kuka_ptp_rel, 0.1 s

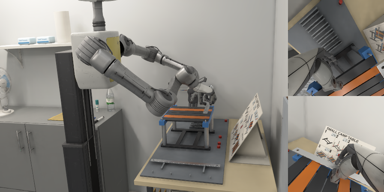R joints 50 1 -68 88 7 -86 95, 591 208 233, 7 26 -96, 99 -10 4, 6, tips 17 36 123, 18 67 124, 7 49 67, -11 47 61. L joints 25 75 -47 96 111 -63 92, 498 396 172, -11 -94 -33, -5 -32 95, 59, tips 12 -13 134, 25 -88 136, 7 -88 135, -11 -89 132. Torso joints 905. Base. Camera 578 -1435 687, -21 95 -23, 98 20 -6

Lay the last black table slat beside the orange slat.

R: PTP_REL {A1 1.08, A2 0.02, A3 -1.90, A4 -1.43, A5 0.88, A6 0.64, A7 2.72}
R: GRIP(0.0)
L: PTP_REL {A1 0.05, A2 0.07, A3 0.02, A4 0.11, A5 0.02, A6 -0.04, A7 0.11}
L: GRIP(59.2)
SET_torso({t1 -1.0})
